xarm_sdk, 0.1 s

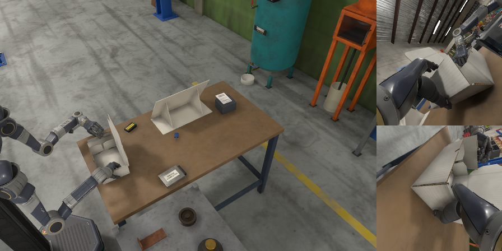R 512 -77 820, 50 -3 -86, 4 100 -2, 4, tips 16 32 124, 21 51 124, 5 50 125, -13 51 120, -27 49 108. L 509 193 905, 41 -70 -59, -1 64 -77, 96, tips 15 14 122, 21 -102 125, 4 -106 125, -12 -106 121, -28 -104 102. Base. Camera 419 -1184 2186, 34 64 -69, 86 -50 -4
right.set_servo_cartesian([512.4, -77.2, 819.7, -179.0, 30.3, 178.2])
right.set_gripper_position(35)
right.move_thumb(16.0, 31.9, 123.8)
right.move_index(21.2, 51.3, 123.9)
right.move_middle(5.0, 50.5, 124.8)
right.move_ring(-12.8, 50.6, 120.2)
right.move_little(-27.2, 49.3, 108.5)
left.set_servo_cartesian([508.7, 193.2, 905.5, -127.4, 14.7, -160.9])
left.set_gripper_position(850)
left.move_thumb(14.6, 13.9, 122.3)
left.move_index(20.9, -102.1, 125.4)
left.move_middle(4.3, -106.5, 125.1)
left.move_ring(-12.3, -106.4, 121.4)
left.move_little(-27.8, -104.0, 102.4)
base.move(0.0, 0.0, 0.0)

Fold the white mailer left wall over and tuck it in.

right.set_servo_cartesian([512.1, -76.3, 813.2, -179.2, 30.1, 177.7])
right.set_gripper_position(0)
right.move_thumb(18.7, 60.9, 111.7)
right.move_index(21.1, 48.8, 123.2)
right.move_middle(5.0, 40.4, 119.2)
right.move_ring(-11.8, 46.0, 117.8)
right.move_little(-25.2, 45.9, 107.1)
left.set_servo_cartesian([508.6, 171.5, 920.3, -125.3, 13.8, -160.4])
left.move_thumb(15.6, 11.4, 123.3)
left.move_index(21.0, -105.5, 124.2)
left.move_middle(4.4, -106.7, 124.8)
left.move_ring(-12.2, -106.3, 121.5)
left.move_little(-27.6, -103.9, 102.6)
